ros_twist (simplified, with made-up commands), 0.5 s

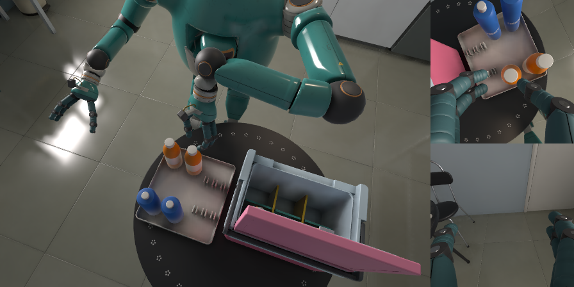R 466 -388 870, 94 -1 -35, -1 -100 -1, 126, tips 0 -75 146, 12 74 147, -12 74 147. L 439 50 970, 38 -5 -92, -45 -88 -14, 42, tips 0 30 145, 12 -29 147, -12 -29 147. Base. Camera 754 187 1619, -44 -11 -89, -31 95 3

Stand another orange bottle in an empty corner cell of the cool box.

right_twist: {linear: {x: 0.000, y: 0.000, z: 0.000}, angular: {x: 0.00, y: 0.00, z: 0.00}}
right_gripper: {position: 0.126}
right_thumb: {thumb_x: 0.000, thumb_y: 0.000, thumb_z: 0.000}
right_index: {index_x: 0.000, index_y: 0.000, index_z: 0.000}
right_middle: {middle_x: 0.000, middle_y: 0.000, middle_z: 0.000}
left_twist: {linear: {x: 0.003, y: -0.027, z: -0.055}, angular: {x: 0.02, y: 0.01, z: 0.03}}
left_gripper: {position: 0.042}
left_thumb: {thumb_x: 0.000, thumb_y: 0.000, thumb_z: 0.000}
left_index: {index_x: 0.000, index_y: 0.000, index_z: 0.000}
left_middle: {middle_x: 0.000, middle_y: 0.000, middle_z: 0.000}
cmd_vel: {linear: {x: 0.000, y: 0.000}, angular: {z: 0.000}}
